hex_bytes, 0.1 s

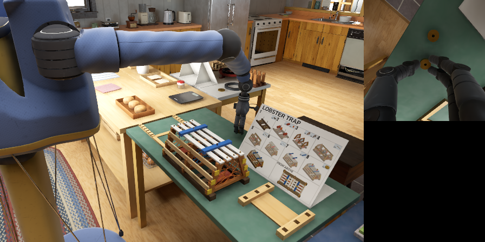R 339 750 1384, -1 100 -3, -37 -3 -93, 18, tips 0 -21 176, 15 19 178, -15 19 178. Camera 1575, 1 45 89, 100 -1 0

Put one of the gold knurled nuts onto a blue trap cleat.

75D8E374B80580F653FA7800800800800800800800800800
